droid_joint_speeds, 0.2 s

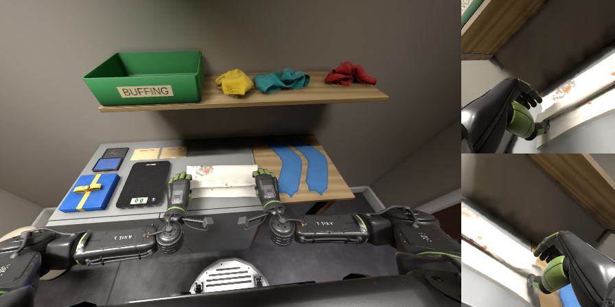R joints 36 48 -90 128 -41 -81 97, 418 -135 842, 63 2 -78, 78 1 63, 35, tips 14 22 124, 21 72 125, 4 72 125, -12 73 121, -28 75 109. L joints 39 45 -93 125 -41 -84 99, 427 133 837, 65 0 -76, -76 -1 -65, 36, tips 15 -21 125, 21 -73 125, 4 -72 126, -12 -73 122, -28 -75 109. Torso joints 413. Base. Camera 100 -6 1380, 67 -5 -74, -8 -100 0

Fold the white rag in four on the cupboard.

[0.08, 0.00, 0.06, 0.07, 0.29, -0.01, -0.14, 0.61, 0.002, -0.012, 0.000, 0.000, 0.009, 0.000, 0.000, 0.009, 0.000, 0.000, 0.010, 0.000, 0.000, 0.009, 0.000, 0.08, 0.01, 0.08, 0.08, 0.34, 0.02, -0.15, 0.61, 0.000, 0.007, 0.000, 0.000, -0.007, 0.000, 0.000, -0.008, 0.000, 0.000, -0.011, 0.000, 0.000, -0.009, 0.000, 0.000, 0.000, 0.000, 0.00]
